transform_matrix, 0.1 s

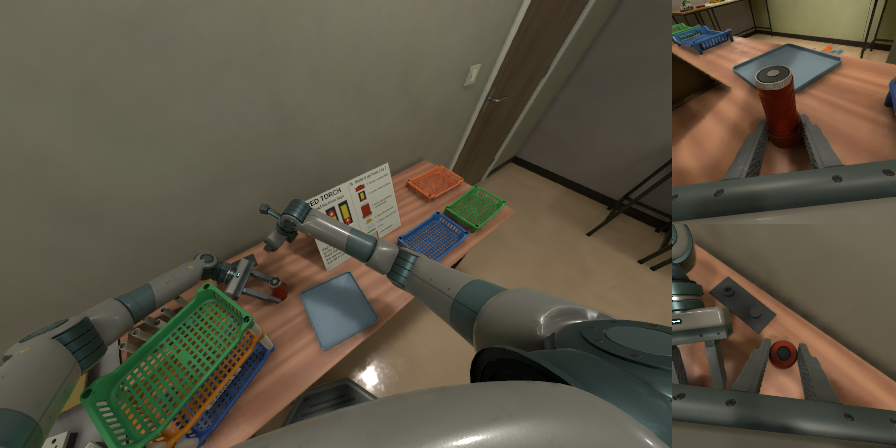R 668 88 107, 35 42 -84, 77 -64 0, 41. L 513 89 19, -35 -81 -47, -92 39 0, 48. Base. Camera 132 -18 776, 64 -17 -75, -25 -97 0
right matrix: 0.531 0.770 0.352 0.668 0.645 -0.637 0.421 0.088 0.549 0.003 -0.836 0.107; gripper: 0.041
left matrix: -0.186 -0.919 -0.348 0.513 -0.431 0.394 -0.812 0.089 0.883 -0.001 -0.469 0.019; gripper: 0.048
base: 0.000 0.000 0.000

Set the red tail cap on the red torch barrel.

right matrix: 0.404 0.878 0.257 0.612 0.734 -0.479 0.481 0.078 0.546 -0.005 -0.838 0.133; gripper: 0.031
left matrix: -0.186 -0.919 -0.348 0.513 -0.432 0.395 -0.811 0.090 0.883 -0.001 -0.470 0.019; gripper: 0.038
